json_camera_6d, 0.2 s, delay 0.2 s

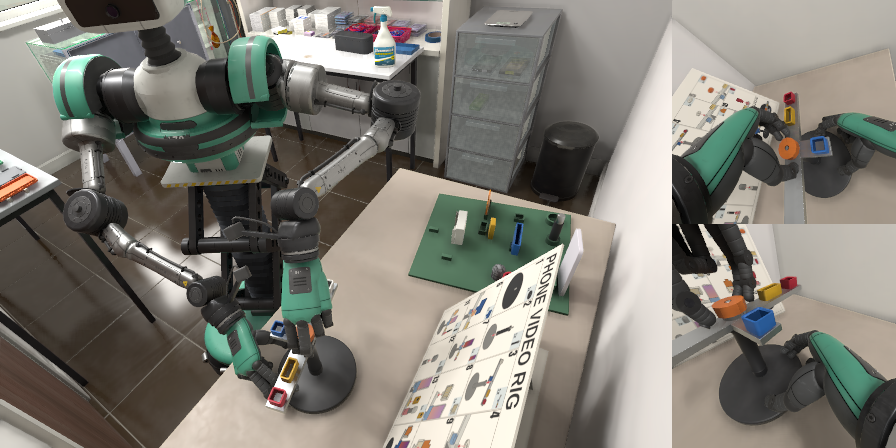R -86 276 741, 80 46 38, 2 61 -79, 72, tips 16 4 125, 24 90 126, 6 91 125, -10 40 66, -21 39 60. L -53 183 655, 12 73 67, -4 -67 74, 44, tips 15 -17 124, 24 -76 126, 6 -76 125, -10 -40 66, -22 -39 59. Base. Camera 721, -12 -73 -68
{"right": {"position": [-0.086, 0.276, 0.741], "rotation": [0.601, -0.642, -0.476, 0.024, 0.610, -0.792], "gripper": 0.072, "thumb": [0.016, 0.004, 0.125], "index": [0.024, 0.090, 0.126], "middle": [0.006, 0.091, 0.125], "ring": [-0.010, 0.040, 0.066], "little": [-0.021, 0.039, 0.060]}, "left": {"position": [-0.053, 0.183, 0.655], "rotation": [-0.992, 0.112, 0.050, -0.039, -0.675, 0.737], "gripper": 0.044, "thumb": [0.015, -0.017, 0.124], "index": [0.024, -0.076, 0.126], "middle": [0.006, -0.076, 0.125], "ring": [-0.010, -0.040, 0.066], "little": [-0.022, -0.039, 0.059]}, "base": [0.000, 0.000, 0.000]}

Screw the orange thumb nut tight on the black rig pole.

{"right": {"position": [-0.086, 0.282, 0.746], "rotation": [0.609, -0.642, -0.466, 0.022, 0.600, -0.799], "gripper": 0.075, "thumb": [0.004, 0.001, 0.123], "index": [0.024, 0.090, 0.126], "middle": [0.006, 0.091, 0.125], "ring": [-0.009, 0.040, 0.066], "little": [-0.021, 0.039, 0.059]}, "left": {"position": [-0.053, 0.184, 0.653], "rotation": [-0.993, 0.111, 0.050, -0.039, -0.676, 0.736], "gripper": 0.029, "thumb": [0.015, -0.024, 0.124], "index": [0.024, -0.066, 0.126], "middle": [0.006, -0.068, 0.125], "ring": [-0.010, -0.040, 0.066], "little": [-0.021, -0.039, 0.059]}, "base": [0.000, 0.000, 0.000]}
